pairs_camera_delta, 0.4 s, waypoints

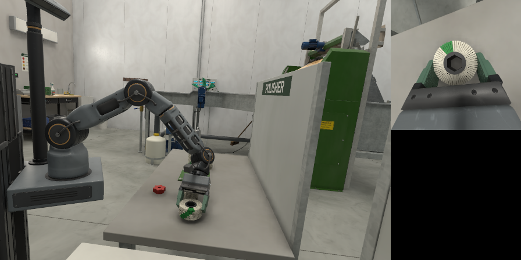R -14 260 753, -22 82 -53, -97 -11 23, 76. Base. Camera 1184, 7 -98 -17

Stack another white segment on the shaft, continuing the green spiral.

position x=+10 y=-109 z=+51 rotation rx=+2.3 ry=-24.7 rz=-4.0 grip=-9
